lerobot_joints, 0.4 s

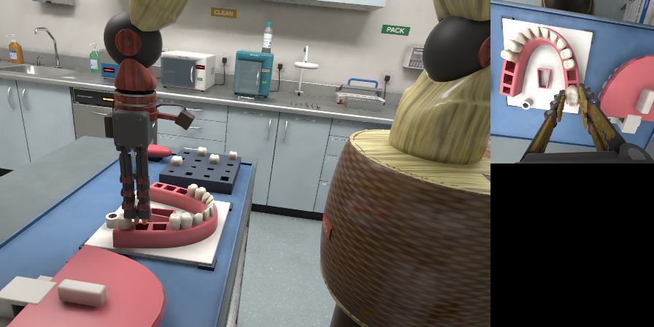R joints -7 21 37 90 0 32 3, 579 65 103, 0 -1 -100, -7 100 -1, 27. Torso joints 348. Base. Camera 415 565 404, -4 -92 -38, -100 0 10
{"j1.pos": -6.8, "j2.pos": 20.9, "j3.pos": 37.3, "j4.pos": 89.6, "j5.pos": -0.5, "j6.pos": 31.8, "j7.pos": 3.0, "grip.pos": 21, "t1.pos": 348.4, "forward.pos": 0.0, "left.pos": 0.0, "turn_left.pos": 0.0}

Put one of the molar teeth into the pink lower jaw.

{"j1.pos": -6.9, "j2.pos": 22.6, "j3.pos": 38.0, "j4.pos": 88.8, "j5.pos": -0.5, "j6.pos": 30.2, "j7.pos": 3.1, "grip.pos": 0, "t1.pos": 348.4, "forward.pos": 0.0, "left.pos": 0.0, "turn_left.pos": 0.0}
